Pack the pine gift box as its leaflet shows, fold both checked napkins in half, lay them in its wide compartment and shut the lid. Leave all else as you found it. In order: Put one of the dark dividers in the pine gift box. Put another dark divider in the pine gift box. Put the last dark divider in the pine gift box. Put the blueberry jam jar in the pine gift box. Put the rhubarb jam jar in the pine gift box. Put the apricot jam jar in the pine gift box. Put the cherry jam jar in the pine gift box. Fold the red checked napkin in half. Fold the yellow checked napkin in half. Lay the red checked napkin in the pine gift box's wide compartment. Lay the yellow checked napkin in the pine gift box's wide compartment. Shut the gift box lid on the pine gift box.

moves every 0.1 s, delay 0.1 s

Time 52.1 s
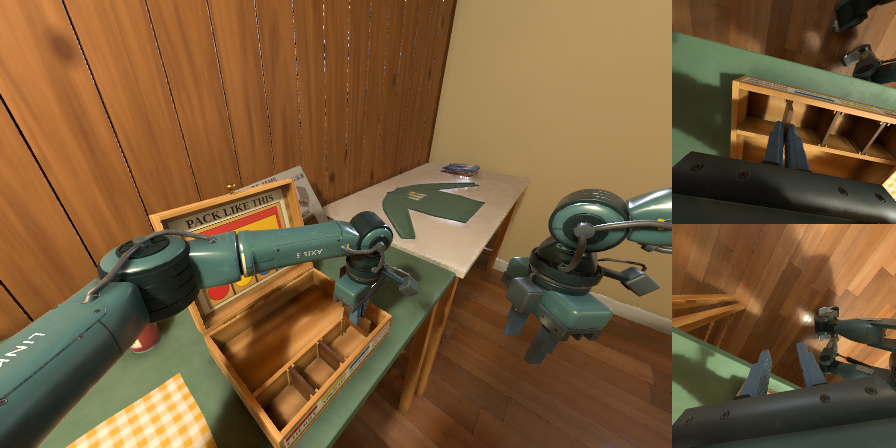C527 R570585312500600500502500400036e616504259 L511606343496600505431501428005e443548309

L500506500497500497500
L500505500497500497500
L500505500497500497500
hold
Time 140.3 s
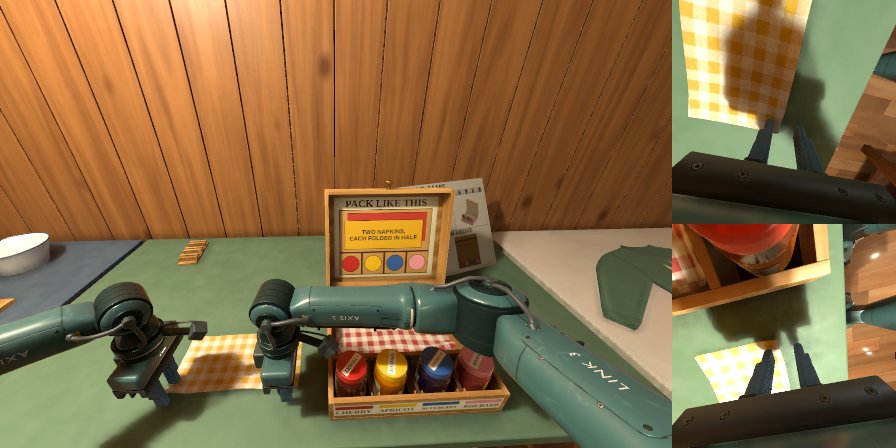C527 R476624320500600500503500400028e549565309 L420625319500600500503500400028e370558263

L501500500
R500502501 L502502501
R500505502500499500500 L502505502
R500508502 L502508502500499500500
R499508502 L501508502
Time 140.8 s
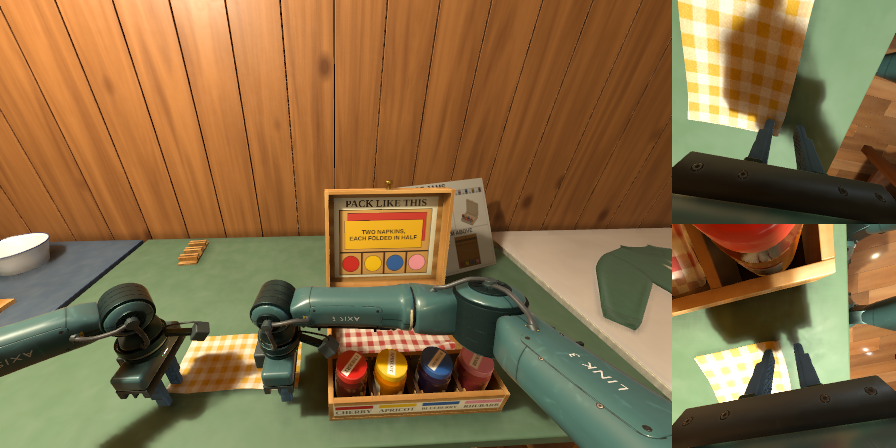C527 R476626321500600500503500400028e549566309 L420627319500600500503500400028e371559264

R499506501 L501506501
R500504500 L500504500
R501504500 L500503500
R501504500500500500493 L500504500500500500493
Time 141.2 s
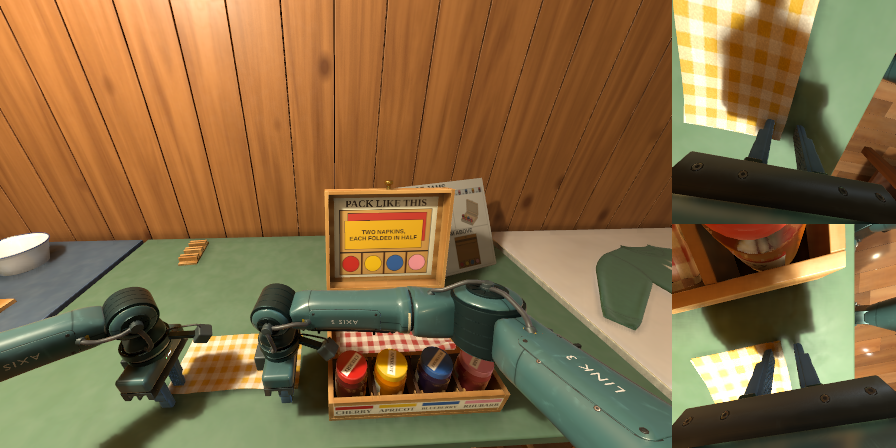C527 R475628321500600501503501400028e549567309 L420628320500600500504500400028e371560264

R500504501 L500504501
R500504502499500500491 L500503503499500500486
R500504503 L500503502
R500504503499500500494 L500503502499501500494
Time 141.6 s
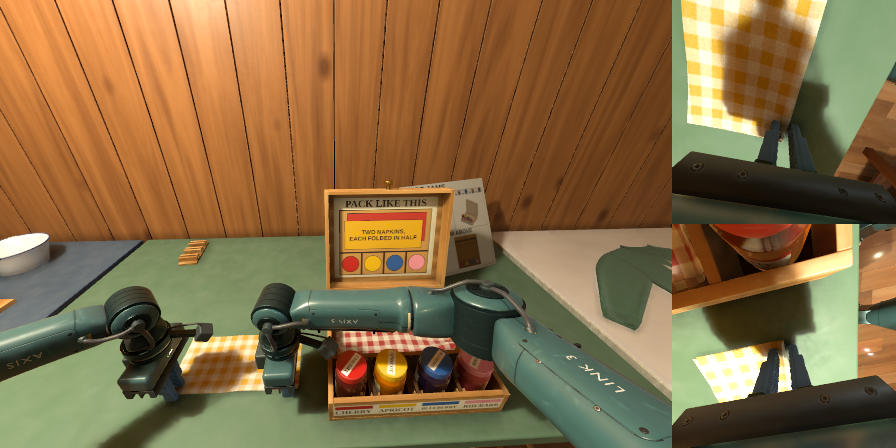C527 R475628322500600501503501400015e549567309 L420628321500600500504501400014e371560265

R500503504 L500503503
R500503503499500500495 L500503503499500500495
R500503504 L499503505
R501503506 L499503505
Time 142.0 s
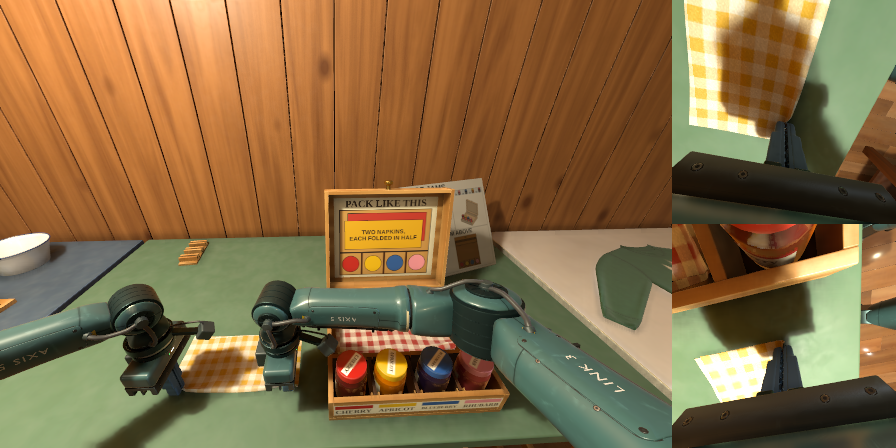C527 R475628323500600500504500400002e548566310 L421628322500600500503500400002e372560266

L499503505
hold
R500504503
hold
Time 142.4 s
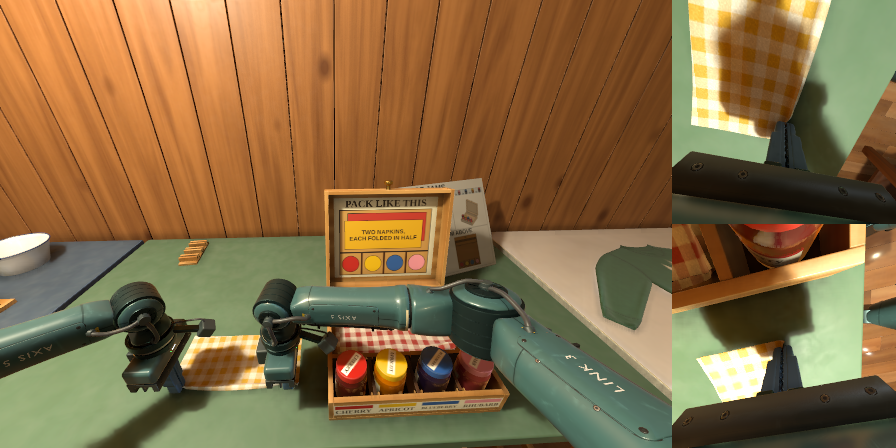C527 R475628324500600500504500400002e548566310 L420628323500600500503500400002e372560267

R501504503
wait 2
R500489505 L500489504
R500474508500501499500 L500473506501501499500
R499457513 L500457512
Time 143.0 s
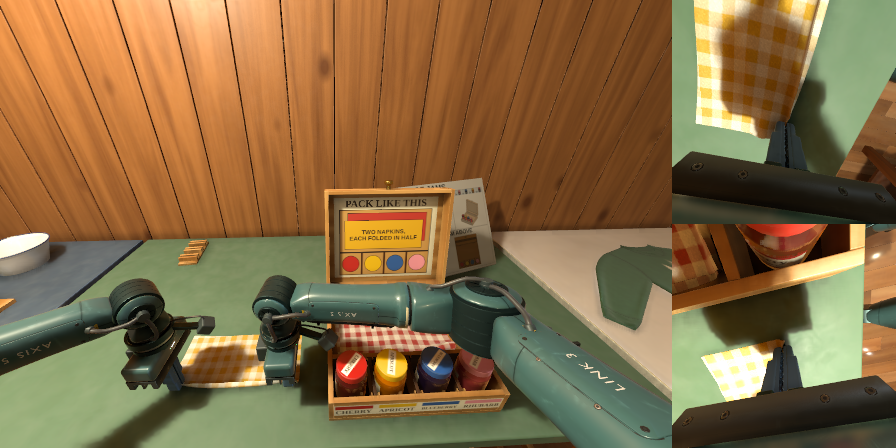C527 R475625325500600500503500400002e548566309 L421625323500600500503500400002e372560266

R498449518 L500449518
R498446524 L500447524
R498448526 L500447525
R499448526 L499447525
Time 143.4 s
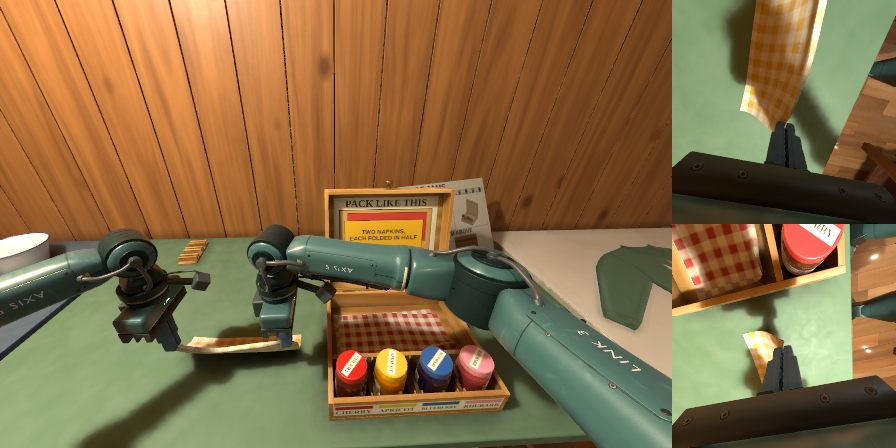C527 R475601334500600500503500400002e546552311 L421602332500600501502501400002e374553272

R502449526 L502448526
R514454525501500500500 L514455526501500500500
R528462524502500500500 L528463524e523483530
R544477520502501500500 L543477520502500500500
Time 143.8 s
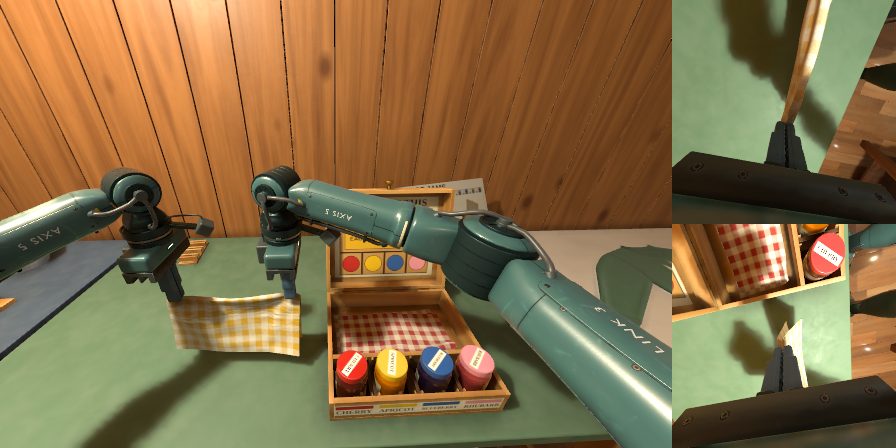C527 R480582344500600501503501400002e547541312 L426583343501600501502501400002e382547283

R553491515502500500500 L553490516503500501500
R558500512503500500500 L557499512503500501500
R558500512503500500500 L558500512503500500500
R558500511502500500500 L558500511503500500500
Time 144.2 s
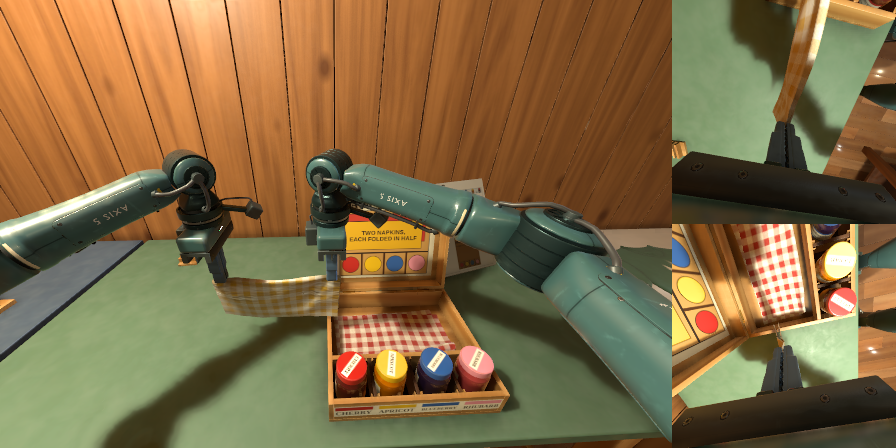C527 R503580350500600505502505400002e567541311 L449580348500600505502505400002e396546295

R558500511502500500500 L558500511503500500500
R558501511502500500500 L558500512503500500500
R558500511503500500500 L558500512503500500500
R557500511503500500500 L557500511503500500500
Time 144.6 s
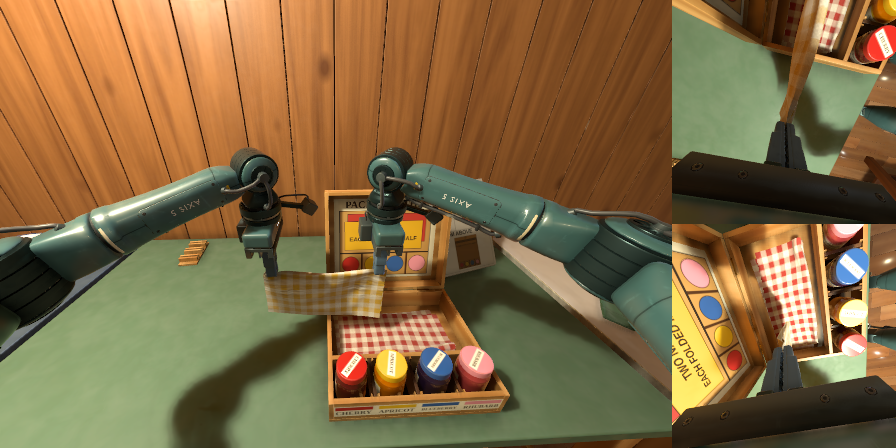C527 R527580354500600509503509400002e586542306 L473580352500600508503508400002e414544305

R557500511 L557499511503500499500
R557500511502500500500 L557499512503500499500
R556501512503500500500 L556501512504500500500
R547509513504500499500 L547509513505500500500
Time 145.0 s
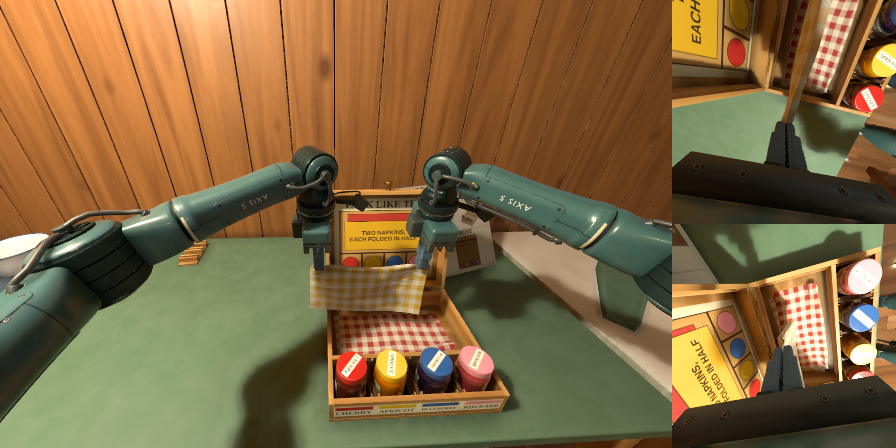C527 R551580358499599513503513401002e600543297 L497580357500599512503512401002e435542309

R535519515505500499500 L534518515505500500500
R518528515505500500500 L517527517505500500500
R506531514505500500500 L506531515505500500500
R500533506 L500534507504500500500
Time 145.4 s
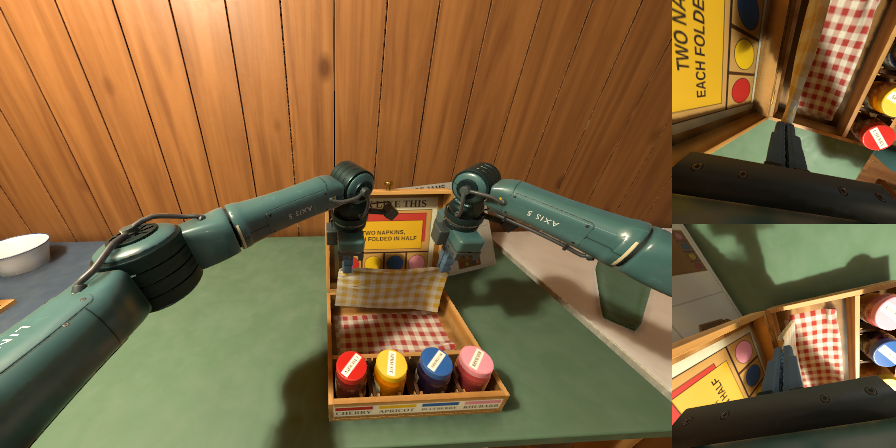C527 R561589363499598518503518402002e605546294 L506588362500598518503518402002e445544309

R499534497501500500500 L499535497501500500500
R500533483497500500500 L500534483497500499500
R501532473494500500500 L501532473494500499500
R501531468493500500500 L501531468493500500500
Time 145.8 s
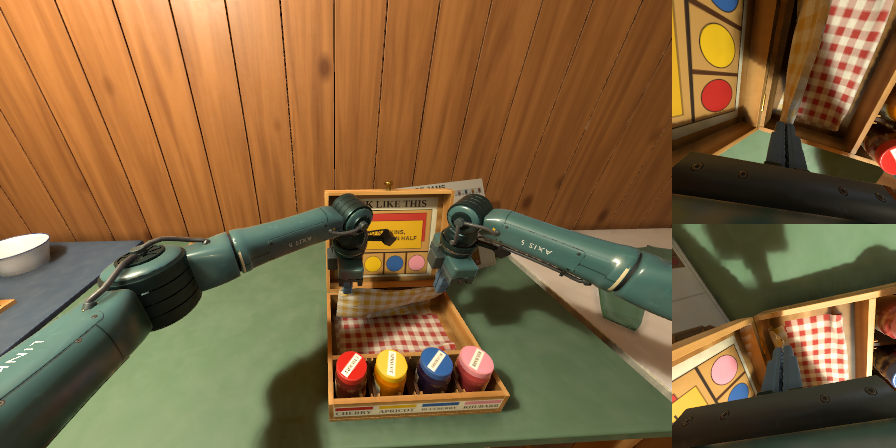C527 R561604359500599516503516401002e607553291 L507604357500599516503516401002e442553309

R501531467492501500500 L502531468493500500500
R501530467492501500500 L502531468492500500500
R501530468492500500500 L501531468492500499500
R501527472494499500500 L501527471493500500500
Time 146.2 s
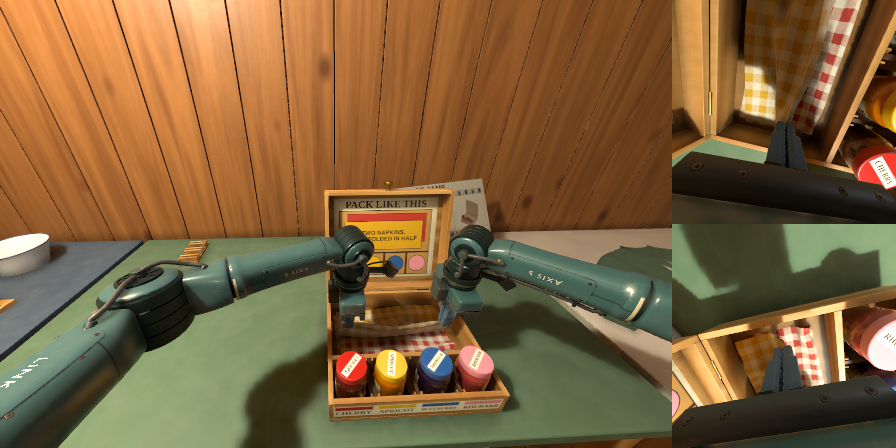C527 R561617345500600505502505400002e611558287 L507617344500600506503506400002e439561308

R501522477495500500513 L501522477495500500514
R501513486496500500500 L501513487497500500500
L500505495
hold
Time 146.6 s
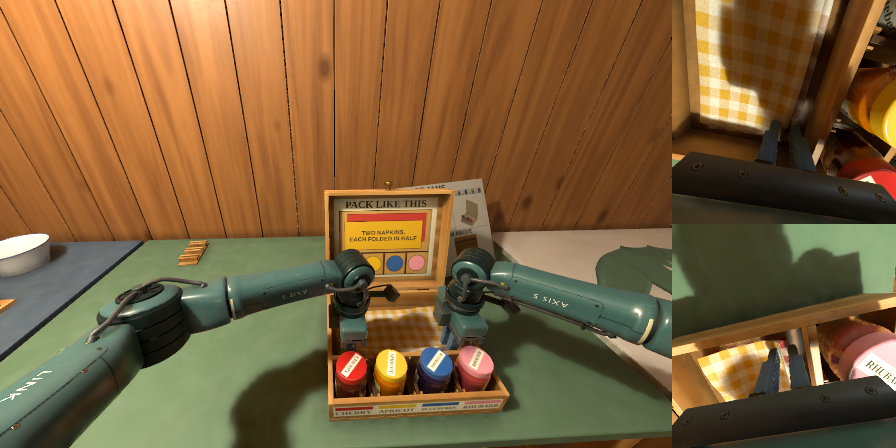C527 R561623339500600500503500400015e612560285 L507623337501600501503501400016e438565307

hold
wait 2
R500487500 L500488500
R500473501500501500527 L499475500
R497462504501504501500 L494464499
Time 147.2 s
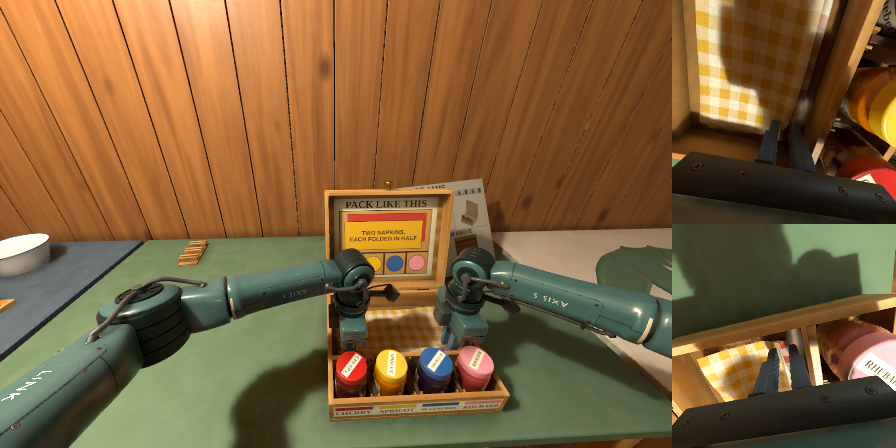C527 R561621339500600500503500400015e612559284 L507621337500600501503501400016e438564307

R494458508500507503500 L486462497
R490459515500512506500 L470468495
R487464520501516507500 L456476492
R485470523501518508500 L448482490499500500500
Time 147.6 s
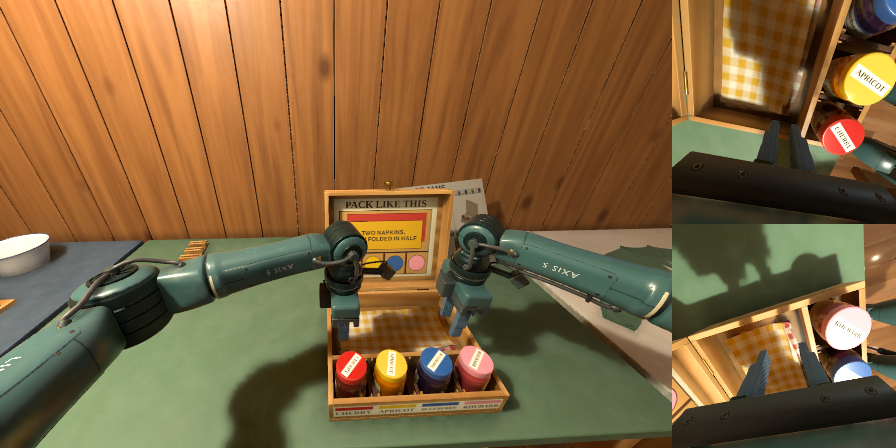C527 R559603343494600501489500401042e611553288 L498606336500600501503501400016e425556307

R485472524502518509500 L447482490
R486474526503518509500 L447482490
R486474526503518508500 L447483490
R486474526503518508500 L446483490
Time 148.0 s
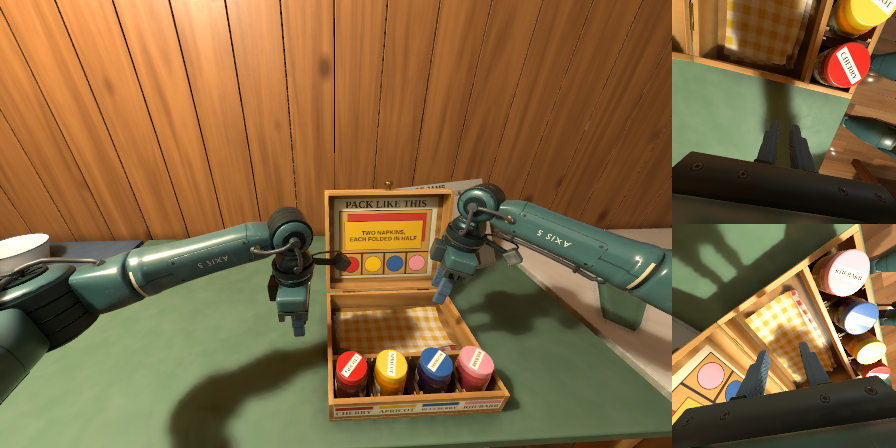C527 R553591354483598507464500407042e606551292 L477598332501600501503501400016e405553300

R486472526505518508500 L448484491
R487471525505518508500 L457486492
R487471523506518508500 L469490494
R487471520506518507500 L483495497
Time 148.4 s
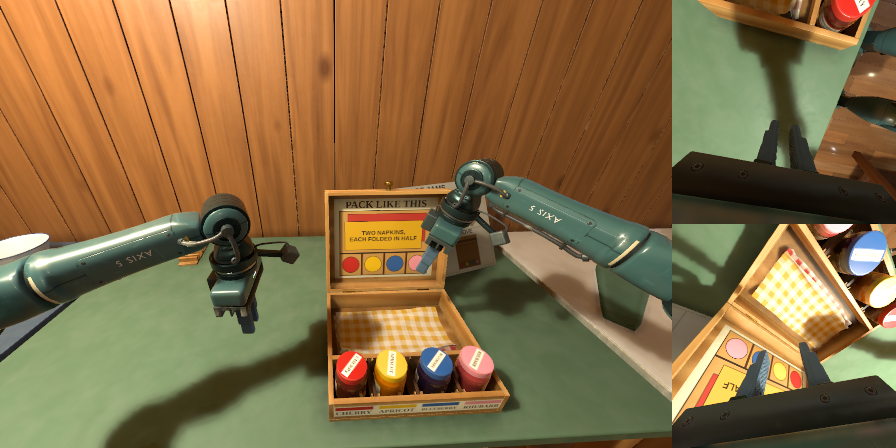C527 R547579364474595518441500419042e603548296 L457592329501600501503501400016e391551291

R488470517506518506500
R488469514507518506500
R489470512507518506500
R489470510507518505500
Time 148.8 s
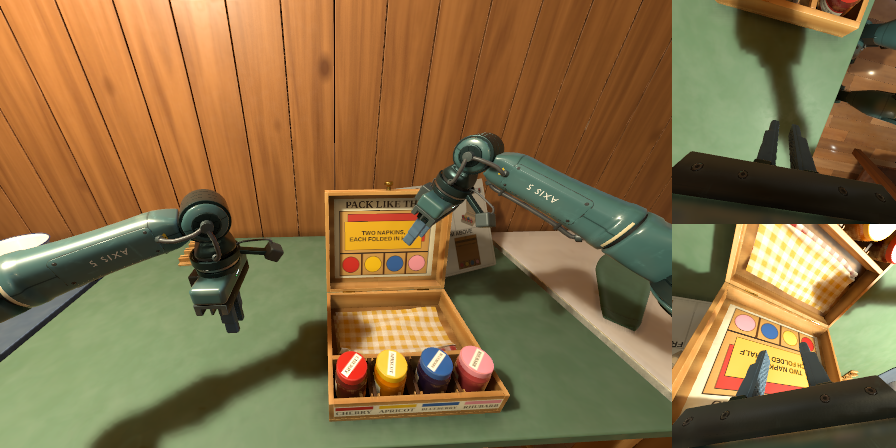C527 R542567371473590534422500437042e600544297 L454591329501600501503501400016e390551291

R489470511508518505500
R490471511508518504500
R491472512508518504500
R491474514509518503500
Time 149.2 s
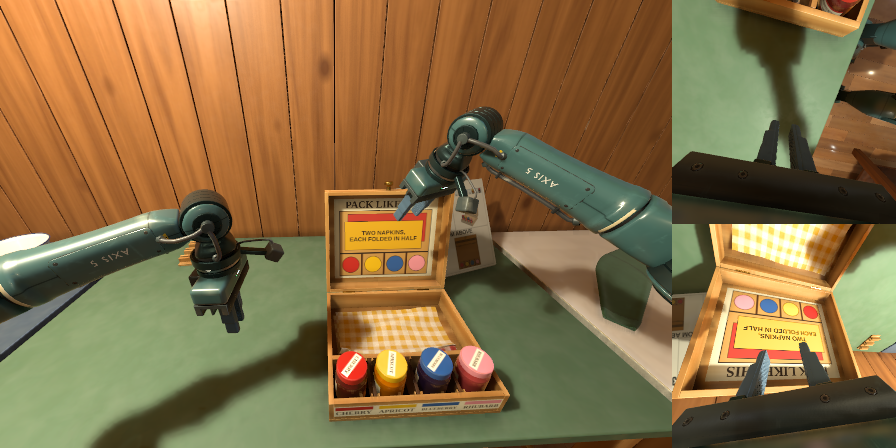C527 R538555375478584550409500459042e597539299 L454591329500600501503501400016e390551291

R492475517509518503500
R492478521508518502500
R492481524506517501500
R493485523504514500500
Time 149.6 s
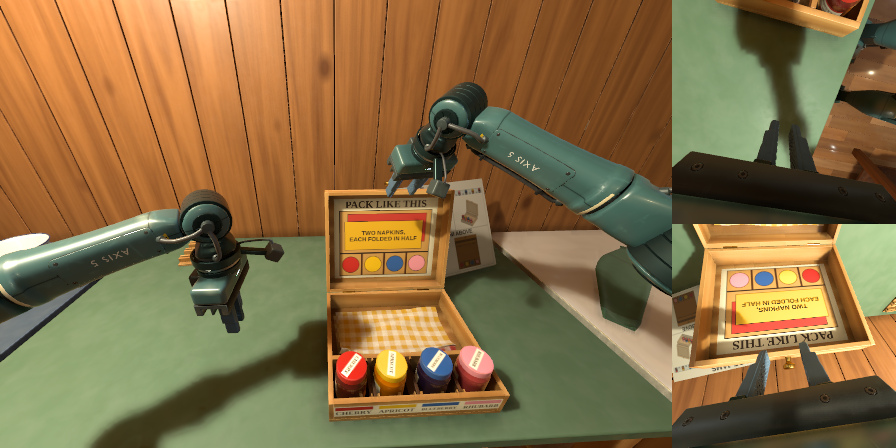C527 R535546382488577562402500481042e592535302 L454591329500600501503501400016e390551291

R495489520503511500500
R498494512502507500500
hold
hold
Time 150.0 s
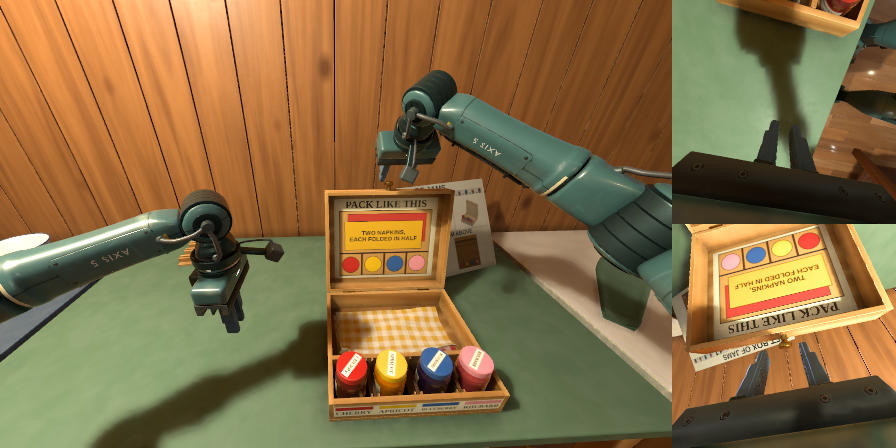C527 R533541390499574567400500498042e583531306 L454591329500600501503501400016e390551291

hold
R499508510500500500497
R497514518
R497518520500500500497
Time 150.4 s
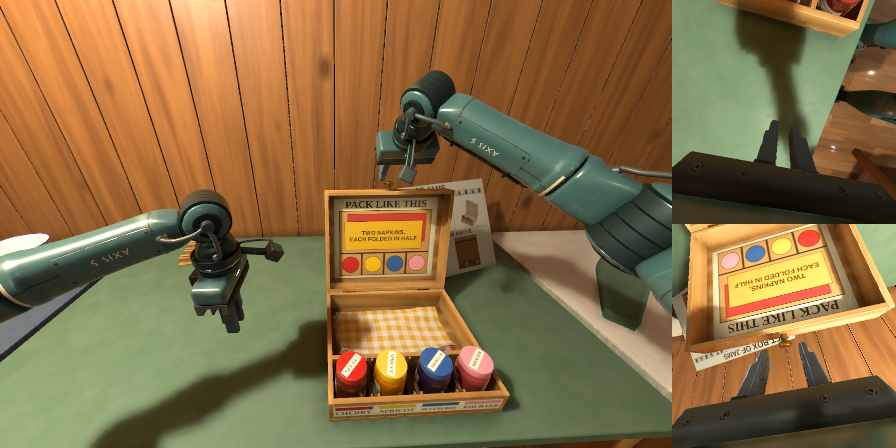C527 R533542391499574567400500498039e582532306 L454591329500600501503501400016e390551291

R498516516
R500510509
hold
hold
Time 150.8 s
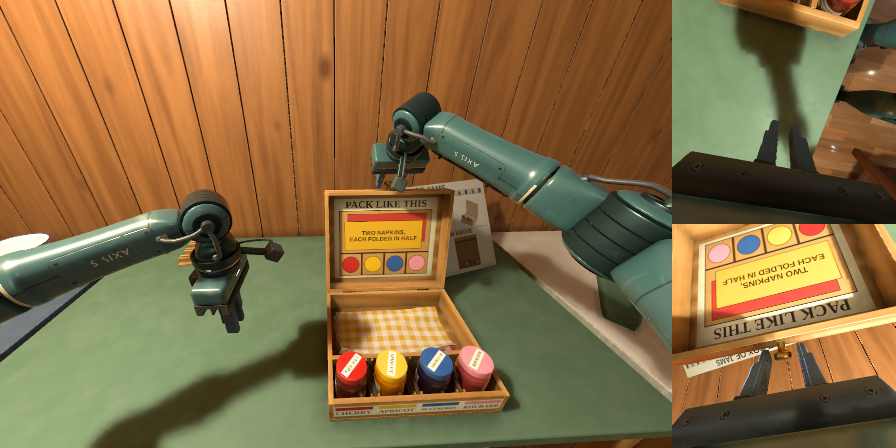C527 R532548398499574567400500498036e578534308 L454591329500600501503501400016e390551291

R500499500500500500497
hold
R500500500500500500497
hold
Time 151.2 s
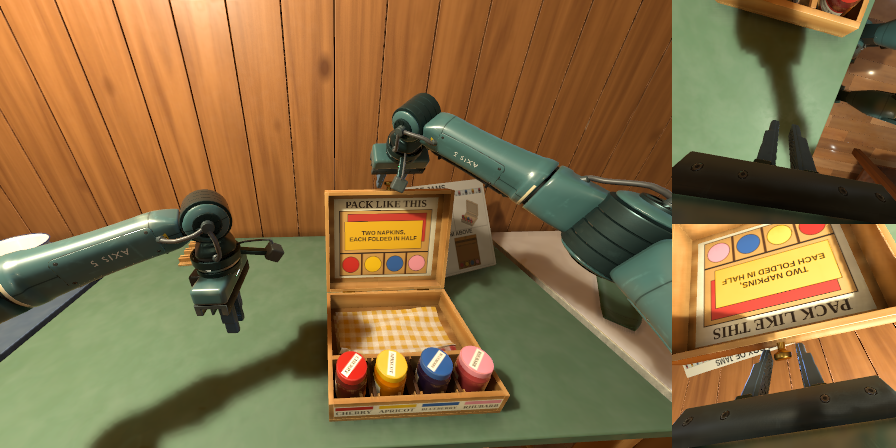C527 R532548398499574567400500498030e578534308 L454591329500600501503501400016e390551291

R500500500500500500497
R500500500
R500500500500500500497
hold
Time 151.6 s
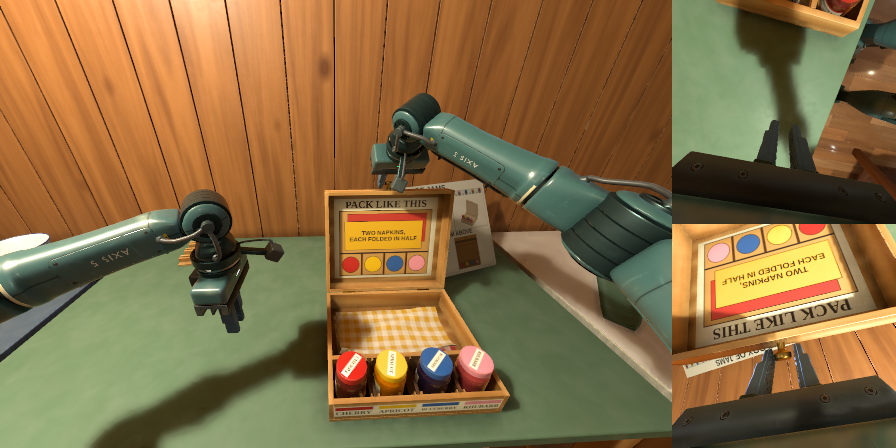C527 R532548398499574567400500498024e578534308 L454591329500600501503501400016e390551291

R500500500500500500497
hold
R499500500500500500497
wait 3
R500498485498500500500
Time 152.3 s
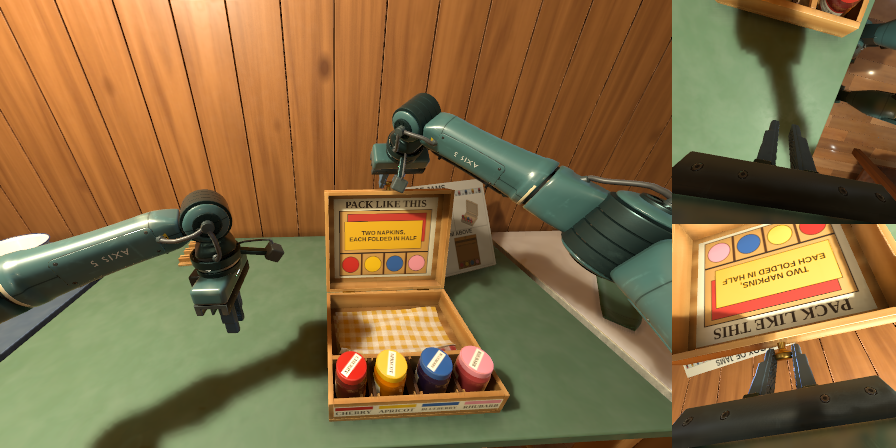C527 R532548398499574567400500498022e578534308 L454591329500600501503501400016e390551291

R501495469495500500500
R501495453492500500500e522493490
R502497445490500500500
R502502440489499499500
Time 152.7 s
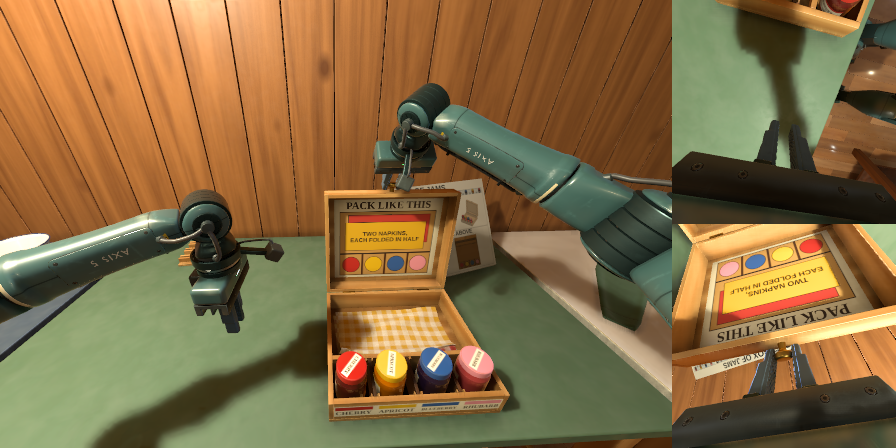C527 R533546387499578563400500498022e584533306 L454591329500600501503501400016e390551291

R502506439489499499500
R502512439489500499500
R502516440488500500500
R502521442488500500500e518501489
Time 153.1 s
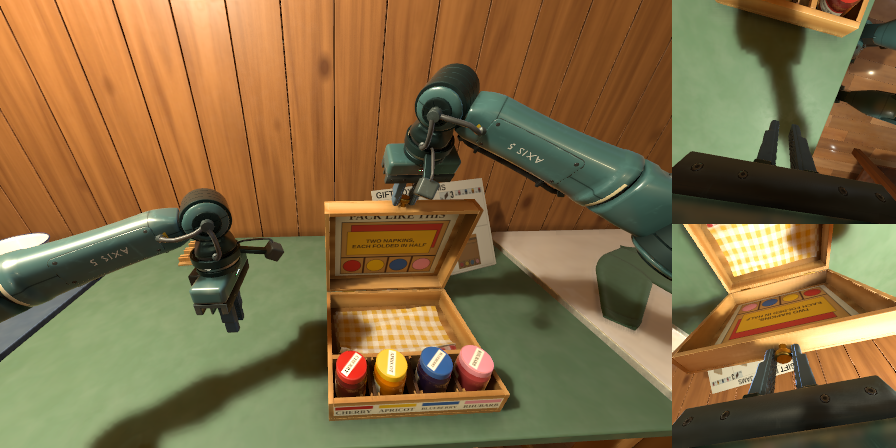C527 R534547359499586550400501498022e595532300 L454591329500600501503501400016e390551291

R502525444489500500500e519498487
R502530446489500499500e517504489
R502534448489500500500e516510490
R502538451489500500500
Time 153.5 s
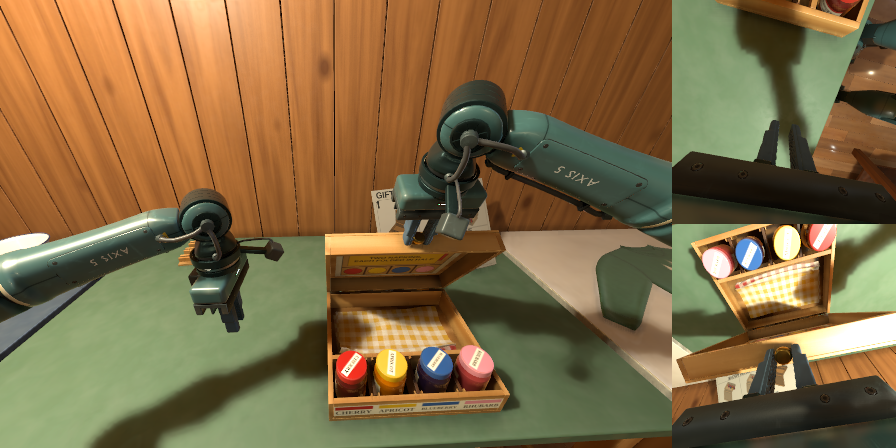C527 R534558337499593537400500497022e602534295 L454591329500600501503501400016e390551291

R502542454488500499500
R502546459488500499500
R502549463489500499500
R502552467489500500500
